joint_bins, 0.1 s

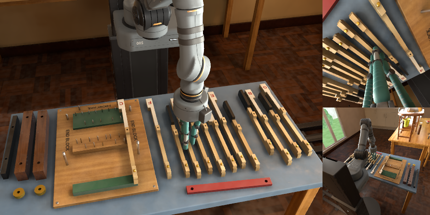R joints -5 -6 39 123 -6 20 7, 522 70 25, 0 0 -100, 0 -100 0, 20. Torso joints 717. Base. Camera 1219 -150 840, -72 14 -67, 19 98 0

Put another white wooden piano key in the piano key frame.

128 127 119 129 126 137 126 24 128 128 128 128
